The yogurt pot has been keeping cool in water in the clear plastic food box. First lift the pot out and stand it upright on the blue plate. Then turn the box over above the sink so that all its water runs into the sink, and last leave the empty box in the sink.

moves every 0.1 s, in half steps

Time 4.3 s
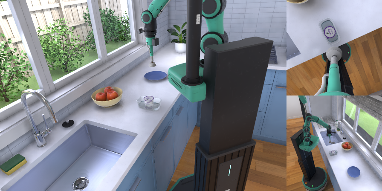C529 R503601528500600507574495568040e558485489

R502500501
R502502501501500503500
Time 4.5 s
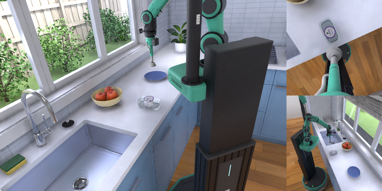C529 R503601528500600507574495568040e558485489

R501506503502502505500
R498514504504504509500
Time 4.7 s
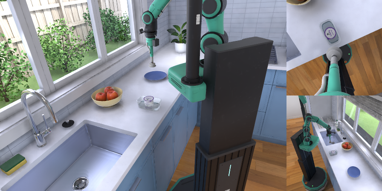C529 R503602528497600508574497567040e559485489

R493522505506506515500
R489530508506506522500
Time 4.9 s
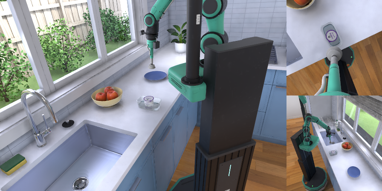C529 R502604529493599510576499565040e559485489

R488538509509508525500
R488538509509508525500
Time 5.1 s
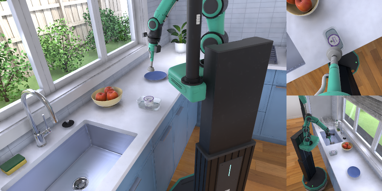C529 R500610530482597514578505563040e559486490

R489532508508506523500
R492524507507506517500
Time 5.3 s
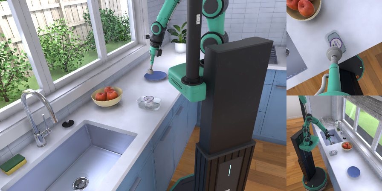C529 R499613531475595518579509561040e558486490

R495514504503504511500
R499508502501502507500
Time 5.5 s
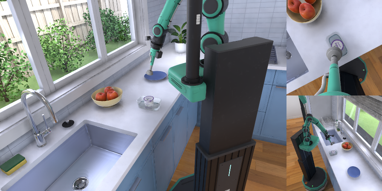C529 R498615531472594519579511560040e558487491

hold
hold
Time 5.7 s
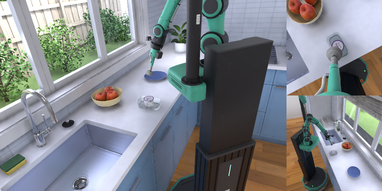C529 R498615531472594519579512560040e557487491

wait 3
R504498500
hold
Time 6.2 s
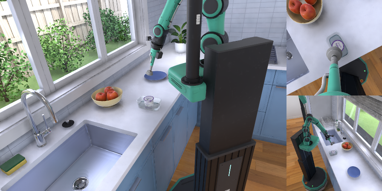C529 R498615531472594519579512560040e558487491

hold
hold
R504504502
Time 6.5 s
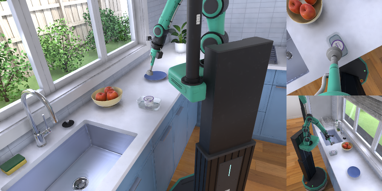C529 R498615531471594519579512560040e558487491

R504514502e497514501
R502526501e500528500
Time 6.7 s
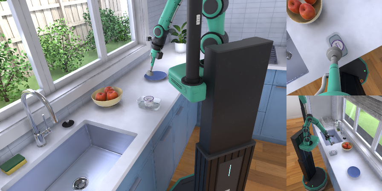C529 R498616531472594519579512560040e557488491

R502538501e498538499
R502546501e494542503
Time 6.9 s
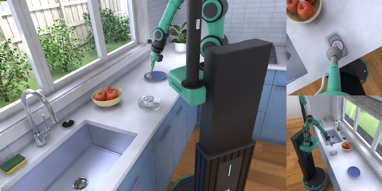C529 R498619531472594519579512560040e557492491

R502548501e494544503
R502544501e496542503
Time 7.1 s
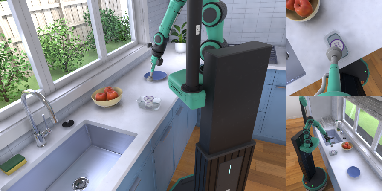C529 R498626531472594519579512560040e556497492

R504540502e497540501
R504536500e501538498
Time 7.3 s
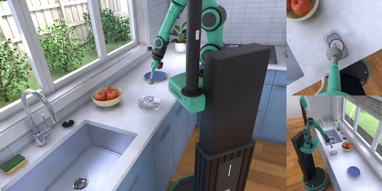C529 R498631531472594519579512560040e556502492

R503536499e501538498
R502538501e500540500
